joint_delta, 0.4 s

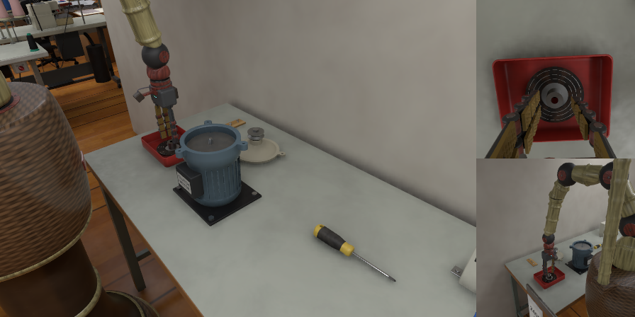R joints -27 32 48 85 0 14 15, 473 222 62, 0 0 -100, 21 -98 0, 50. Torso joints 377. Base. Camera 278 -806 623, 33 76 -55, 90 -43 -5

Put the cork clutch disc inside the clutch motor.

R555397529611504468441500 B500500500
